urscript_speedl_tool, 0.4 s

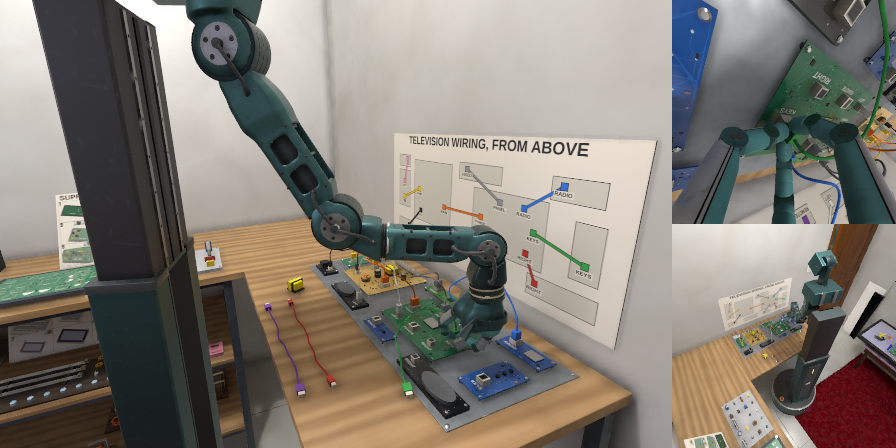R 244 459 660, -13 84 53, -31 -55 78, 6, tips 0 -3 149, 14 8 151, -14 8 151. Base. Camera 1294, -1 28 96, 100 5 0

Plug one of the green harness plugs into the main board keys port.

speedl(in_tool([0.001, 0.003, -0.019, -0.02, 0.00, 0.01]), a=5)
rq_move(232)
set_thumb([0.000, -0.014, -0.002])
set_index([0.026, 0.017, 0.008])
set_middle([-0.028, 0.013, 0.009])
set_base([0.000, 0.000, 0.000])
